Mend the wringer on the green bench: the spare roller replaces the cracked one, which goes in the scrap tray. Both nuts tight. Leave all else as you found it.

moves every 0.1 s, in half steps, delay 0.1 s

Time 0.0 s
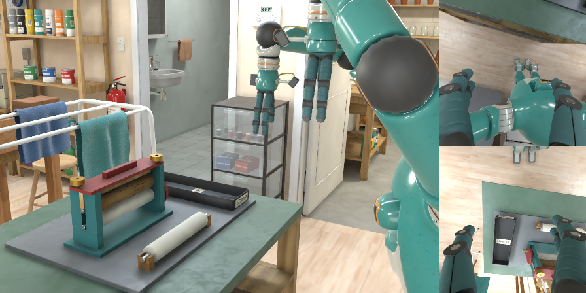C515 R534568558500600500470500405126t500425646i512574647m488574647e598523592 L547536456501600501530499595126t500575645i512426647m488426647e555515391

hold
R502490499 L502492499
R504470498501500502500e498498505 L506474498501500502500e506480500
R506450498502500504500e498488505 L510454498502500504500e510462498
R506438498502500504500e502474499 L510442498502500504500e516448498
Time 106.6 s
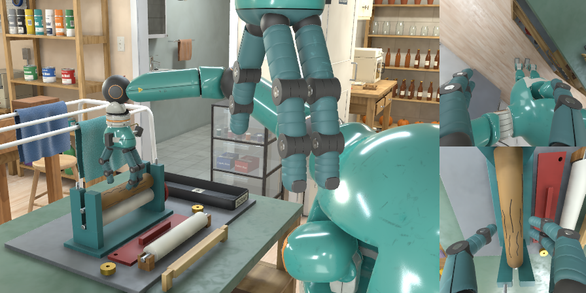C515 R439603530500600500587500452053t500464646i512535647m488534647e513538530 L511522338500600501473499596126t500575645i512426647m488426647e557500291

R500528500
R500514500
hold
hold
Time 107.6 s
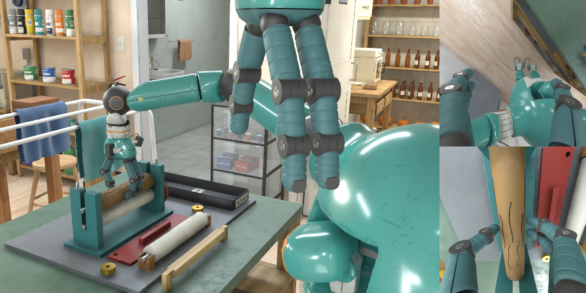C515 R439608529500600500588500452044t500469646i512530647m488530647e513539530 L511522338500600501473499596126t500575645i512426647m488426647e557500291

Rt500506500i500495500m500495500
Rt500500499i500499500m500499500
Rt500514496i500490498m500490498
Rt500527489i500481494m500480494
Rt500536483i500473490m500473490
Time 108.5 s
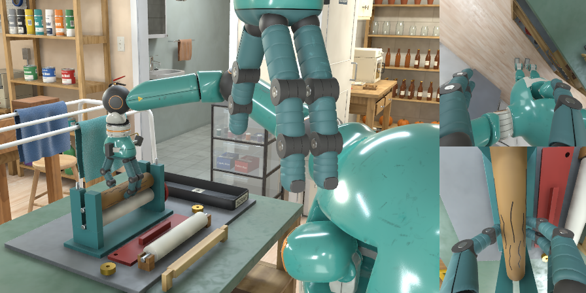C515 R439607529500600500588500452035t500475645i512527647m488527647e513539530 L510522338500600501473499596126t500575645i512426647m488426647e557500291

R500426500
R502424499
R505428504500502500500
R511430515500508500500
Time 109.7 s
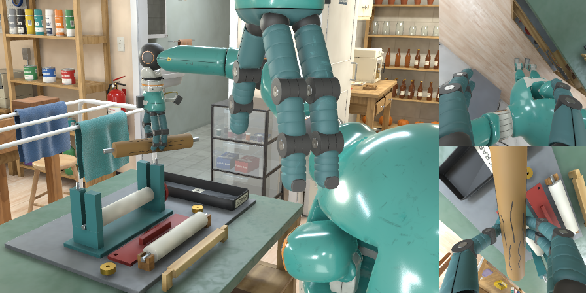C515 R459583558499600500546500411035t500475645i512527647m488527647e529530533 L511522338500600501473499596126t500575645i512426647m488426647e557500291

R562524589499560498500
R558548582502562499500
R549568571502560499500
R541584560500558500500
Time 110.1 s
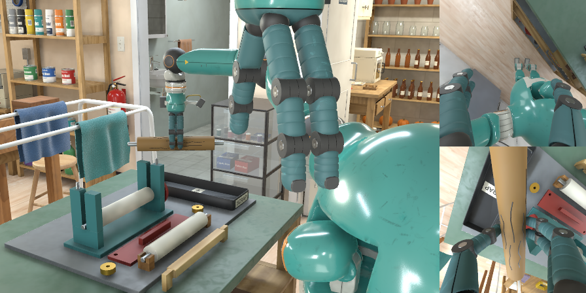C515 R472589578500600500503500400035t500475645i512527647m488527647e533530535 L511522338500600501473499596126t500575645i512426647m488426647e557500291

R533588550500554500500
R529582543502548499500
R523562533502538499500
R516536521503524501500
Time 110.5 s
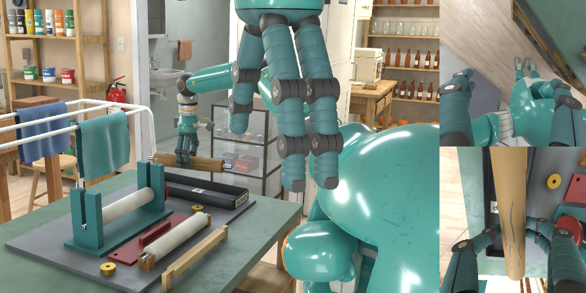C515 R480608589500600499463500407035t500475645i512527647m488527647e529534535 L510522338500600501473499596126t500575645i512426647m488426647e557500291

R509516511501512502500
R505506504500506500500
hold
R500498500
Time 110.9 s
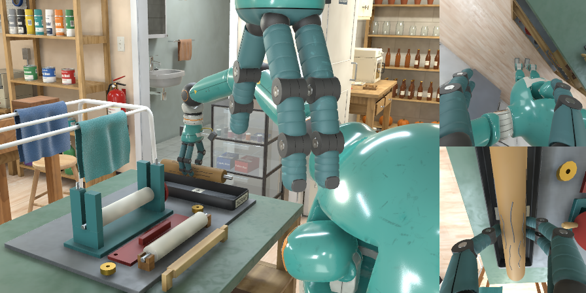C515 R482614593500600500452500412035t500475645i512527647m488527647e526537535 L511521338500600501473499596126t500575645i512426647m488426647e557500291

hold
hold
hold
R499506498
R499518498
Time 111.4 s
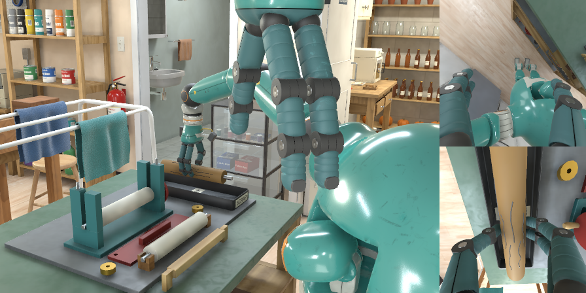C515 R482614593500600500452500412035t500475645i512527647m488527647e526537535 L511522338500600501473499596126t500575645i512426647m488426647e557500291

R499534498
R500542500t500533485m500471489
R500542500
R500534500
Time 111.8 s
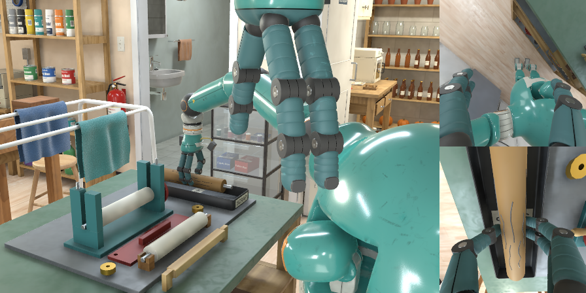C515 R482623593500600500452500412035t500475645i512527647m488527647e524540535 L510522338500600501473499596126t500575645i512426647m488426647e557500291

R500524500
R500514500
R500506500
hold
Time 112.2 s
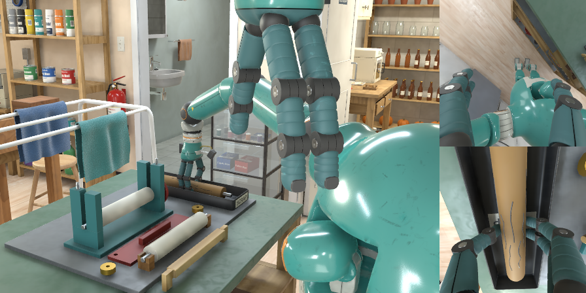C515 R482628593500600500452500412035t500475645i512527646m488527647e521543535 L511522338500600501473499596126t500575645i512426647m488426647e557500291

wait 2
R499504498t500517495i500485496m500485496
Rt500499500i500499500m500499500
Rt500499500i500501500m500501500
Rt500498500i500503500m500503500
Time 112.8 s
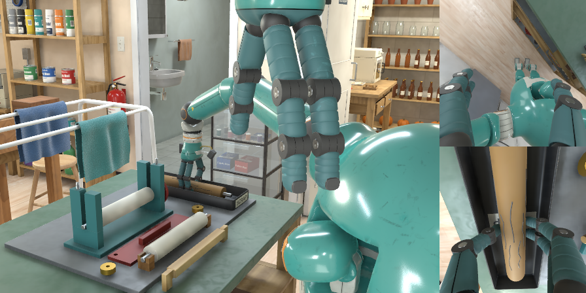C515 R482628593500600500452500412037t500473645i512527647m488527647e521543535 L511522338500600501473499596126t500575645i512426647m488426647e557500291

R500502500t500498500i500504500m500504500
Rt500498500
Rt500498500i500503500m500503500
Ri500503500m500503500
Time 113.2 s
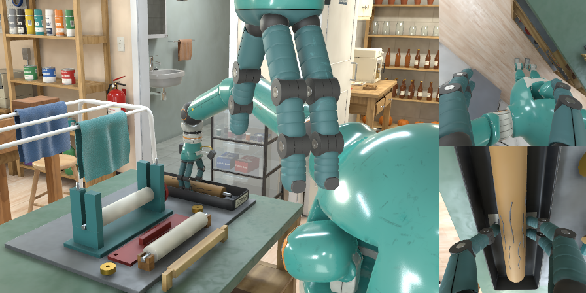C515 R482628593500600500452500412043t500470645i512530647m488530647e521543535 L511522338500600501473499596126t500575645i512426647m488426647e557500291

Ri500503500m500503500
Ri500503500m500504500
Ri500504500
hold
R499494498
R499482498m500503500
R499462498
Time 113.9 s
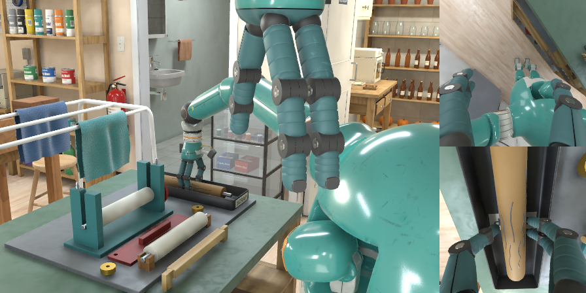C515 R482627593500600500452500412047t500469645i512533646m488533647e521543535 L511522338500600501473499596126t500575645i512426647m488426647e557500291

R500438500t500499500i500499500m500499500
R505426488500494500500i500498500m500498500
R510424469500484500500
R516442443500470500500t500499500e582448502
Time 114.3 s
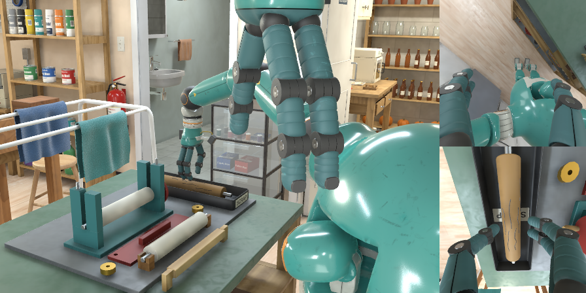C515 R482614591500600500455500411047t500469645i512533647m488533647e526537535 L511522338500600501473499596126t500575645i512426647m488426647e557500291

R523468418500458500500i500499500
R526490400500450500500
R530496394499446498500
R529498389497444499500
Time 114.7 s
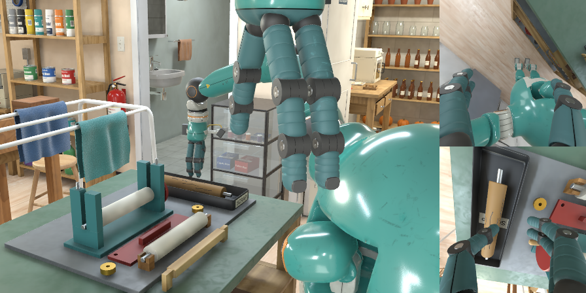C515 R487608573500600501485501401047t500468645i512532647m488532647e545526534 L511522338500600501473499596126t500575645i512426647m488426647e557500291

R529498389497444499500e564478487
R524500388497442499500e553486488
R512506387497442499500e535490492
R497512389499442498500e510496497
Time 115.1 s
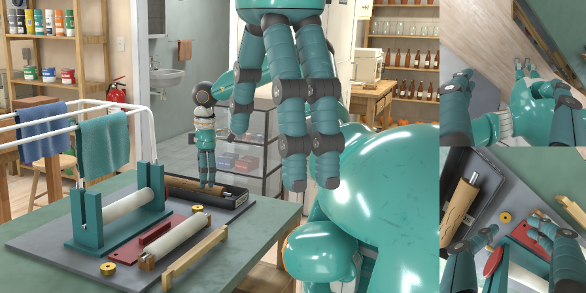C515 R493607549500600501527501404047t500468645i512532647m488532647e558520531 L511522338500600501473499596126t500575645i512426647m488426647e557500291

R478516391500440500500e487504505
R463522397497442499500e462512510
R453524400497444499500e443520514
R450524407500448500500
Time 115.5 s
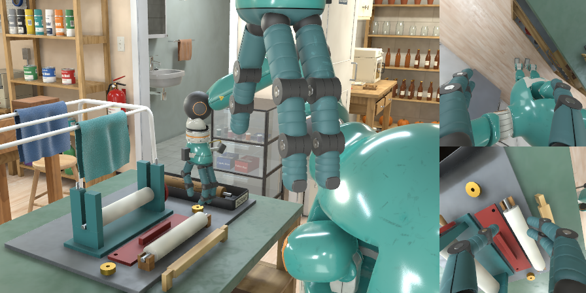C515 R487611526500600500566500425047t500468645i512532647m488532647e556521532 L511522338500600501473499596126t500575645i512426647m488426647e557500291

R454520418500454500500
R465518435498464501500
R479512459498476501500
R488506479500488500500
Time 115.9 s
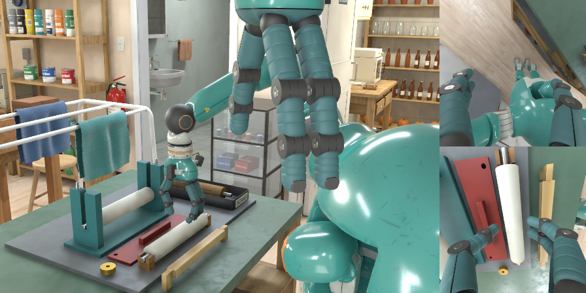C515 R478615510500600500586500448047t500468645i512532647m488532647e543525534 L510522338500600501473499596126t500575645i512426647m488426647e557500291

R494502490500494500500
R498502497
hold
hold
hold
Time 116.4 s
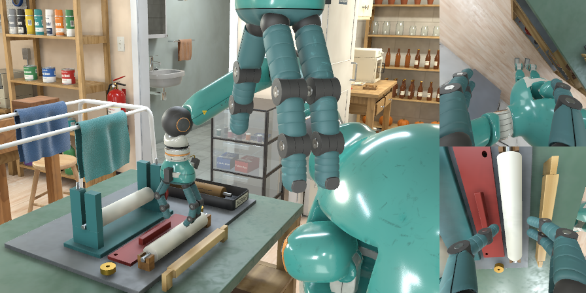C515 R477616508500600500588500452047t500468645i512532647m488532647e540526534 L511522338500600501473499596126t500575645i512426647m488426647e557500291

R500510500t500496500i500503500m500503500
R499524498
R501540497
R502548499
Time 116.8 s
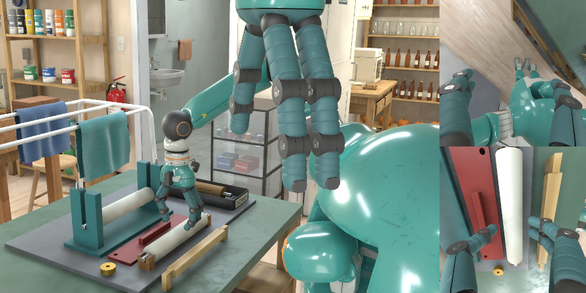C515 R477619508500600500588500452052t500465645i512534647m488534647e539527534 L511522338500600501473499596126t500575645i512426647m488426647e557500291

R500542500
R500528500
R500514500
hold
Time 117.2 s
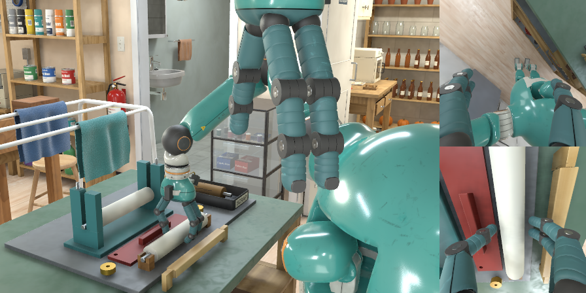C515 R477627508500600500588500452053t500464645i512534646m488535647e535529534 L511522338500600501473499596126t500575645i512426647m488426647e557500291

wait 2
Rt500505500i500495500m500495500
hold
Ri500495500m500495500
Rt500505500i500495500m500495500
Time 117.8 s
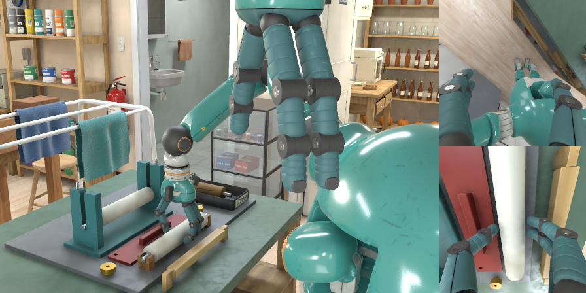C515 R477627508500600500588500452046t500468645i512531647m488531647e535529534 L511522338500600501473499596126t500575645i512426647m488426647e557500291

Rt500505500i500495500m500495500
Ri500495500m500495500
Rt500499500i500495500m500495500
Rt500506499i500495499m500495499
Rt500520494i500486496m500486496
Rt500533486i500477492m500477492
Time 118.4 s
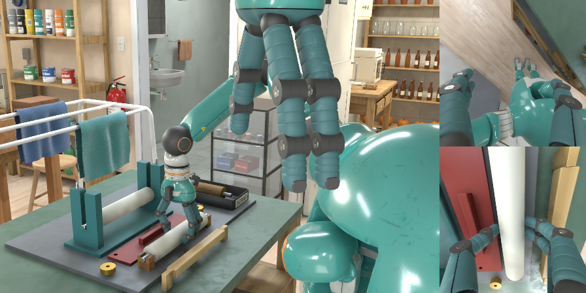C515 R478627508500600500588500452038t500471646i512526647m488526647e535529534 L511522338500600501473499596126t500575645i512426647m488426647e557500291

R500494500t500535483i500474490m500474490
R500484500t500535484i500473490m500473490
R500464500i500472489m500472489
R500440500
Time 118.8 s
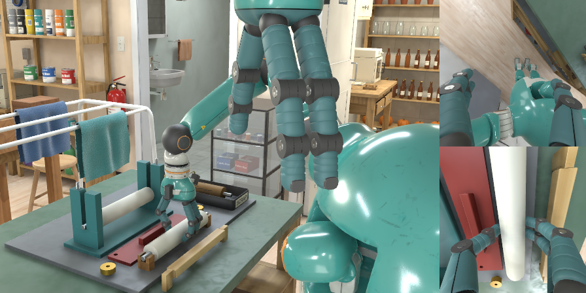C515 R477626508500600500588500452035t500474645i512526647m488526647e535528534 L510522338500600501473499596126t500575645i512426647m488426647e557500291

R495416503
R487406505e529494502
R475406512
R462410522
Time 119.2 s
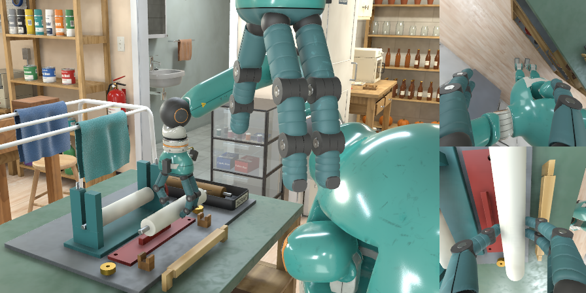C515 R476608509500600500588500452035t500474645i512526647m488526647e541526534 L511521338500600501473499596126t500575645i512426647m488426647e557500291

R453416527
R447418528
R442424531
R434436537
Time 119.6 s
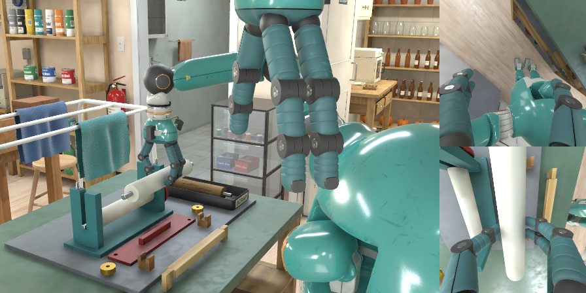C515 R465591515500600500588500452035t500474645i512526646m488526647e538527534 L510522338500600501473499596126t500575645i512426647m488426647e557500291

R430456539
R432472538
R443486530
R465494520
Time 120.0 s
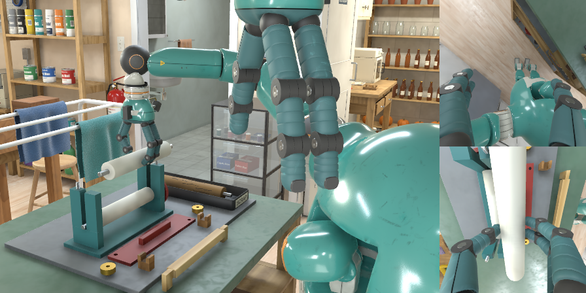C515 R451583523500600500588500452035t500474645i512526646m488526647e526531533 L510522338500600501473499596126t500575645i512426647m488426647e557500291

R483496510
R493496504
R497496502
hold
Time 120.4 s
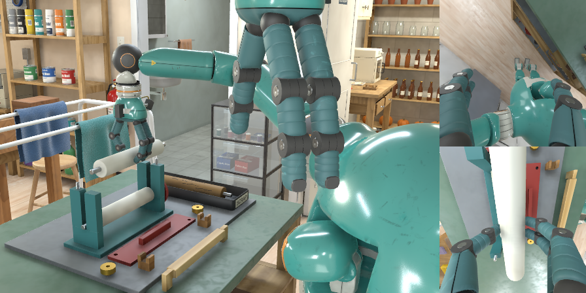C515 R447583525500600500588500452035t500474645i512526647m488526647e521532532 L511521338500600501473499596126t500575645i512426647m488426647e557500291

hold
hold
R489498504
R476504511
R466514517
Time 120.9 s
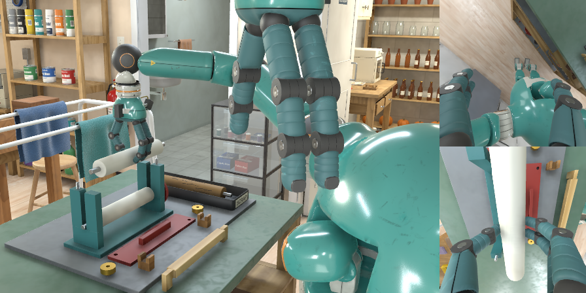C515 R446583526500600500588500452035t500474645i512526646m488526647e520533531 L511521338500600501473499596126t500575645i512426647m488426647e557500291

R462522519
R473528513
R490530506
R498526501
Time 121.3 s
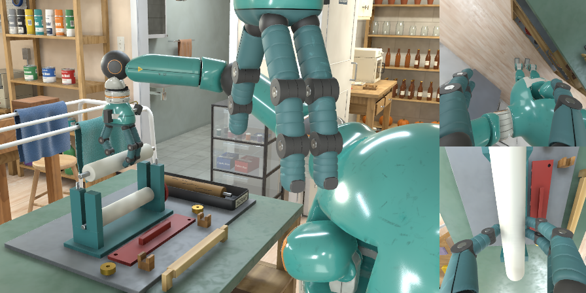C515 R439588529500600500588500452035t500474645i512526647m488526647e513536529 L510522338500600501473499596126t500575645i512426647m488426647e557500291

R502520499
R502518499
R502518499
R500518500
